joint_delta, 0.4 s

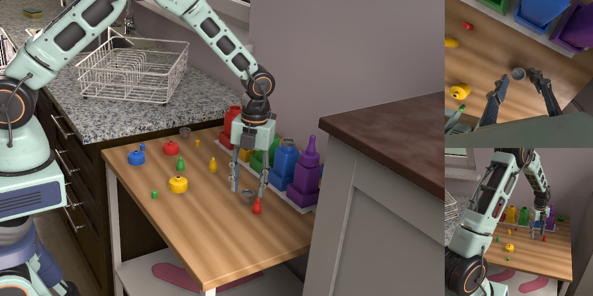R joints 17 42 1 95 -1 44 -56, 537 -152 50, -1 0 -100, 64 -77 0, 56. Torso joints 401. Base. Camera -85 -1015 700, 47 75 -46, 86 -51 5

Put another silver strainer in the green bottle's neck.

R500507500502500490500500 B500500500
